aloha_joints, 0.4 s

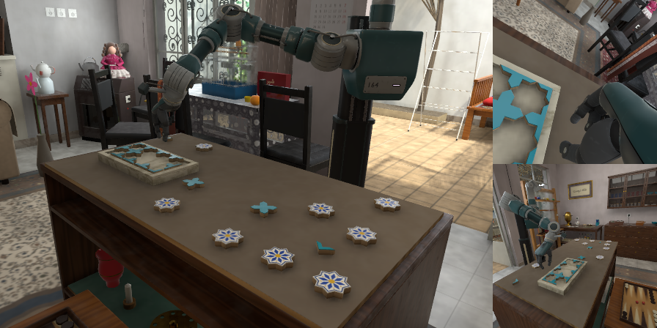R joints 52 116 -87 92 -106 81 -49, 112 -704 898, 0 0 -100, -84 -54 0, 16, tips 15 26 125, 16 69 126, 6 44 72, -10 41 63, -21 39 58. Torso joints 668. Base. Camera 1310 -495 1229, -94 5 -33, 5 100 3
[0.911, 2.027, -1.513, 1.603, -1.842, 1.405, -0.862, 0.16, 0.015, 0.026, 0.125, 0.016, 0.069, 0.126, 0.006, 0.044, 0.072, -0.010, 0.041, 0.063, -0.021, 0.039, 0.058, 0.668, 0.000, 0.000, 0.000]

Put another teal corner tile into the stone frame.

[0.952, 2.166, -1.704, 1.547, -1.719, 1.339, -0.819, 0.16, 0.015, 0.026, 0.125, 0.016, 0.068, 0.126, 0.006, 0.044, 0.073, -0.010, 0.041, 0.066, -0.021, 0.039, 0.059, 0.668, 0.000, 0.000, 0.000]
